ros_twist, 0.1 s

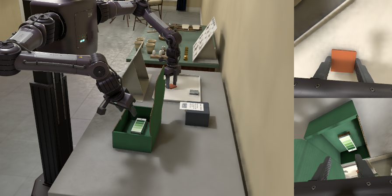R 437 -199 950, 9 59 -81, -98 18 2, 54. L 416 465 796, 0 0 -100, 43 90 0, 51. Base. Camera 911 -1202 1546, -33 84 -44, 93 37 2

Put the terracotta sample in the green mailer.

right_twist: {linear: {x: 0.000, y: 0.000, z: 0.000}, angular: {x: 0.00, y: 0.00, z: 0.00}}
right_gripper: {position: 0.054}
left_twist: {linear: {x: 0.005, y: -0.008, z: 0.123}, angular: {x: 0.00, y: 0.00, z: 0.00}}
left_gripper: {position: 0.040}
cmd_vel: {linear: {x: 0.000, y: 0.000}, angular: {z: 0.00}}
